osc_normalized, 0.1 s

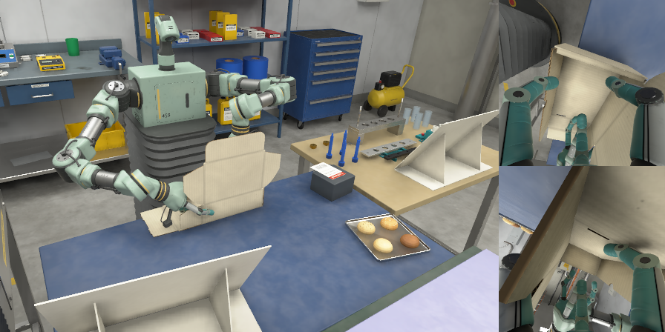R 561 -87 48, 7 86 -50, -100 10 2, 78, tips 0 -47 147, 40 23 146, -41 24 147. L 506 64 105, -1 -4 -100, 67 74 -4, 80, tips 0 49 147, 41 -24 146, -41 -24 146. Base. Camera 1528 -531 764, -75 47 -47, 51 86 4

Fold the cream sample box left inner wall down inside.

[0.000, 0.000, 0.000, 0.000, 0.000, 0.000, -0.51, 0.000, 0.000, 0.000, 0.000, 0.000, 0.000, 0.000, 0.000, 0.000, 0.012, -0.007, -0.043, 0.019, 0.000, -0.079, -0.13, 0.000, 0.000, 0.000, 0.000, 0.000, 0.000, 0.000, 0.000, 0.000, 0.000, 0.000, 0.000]
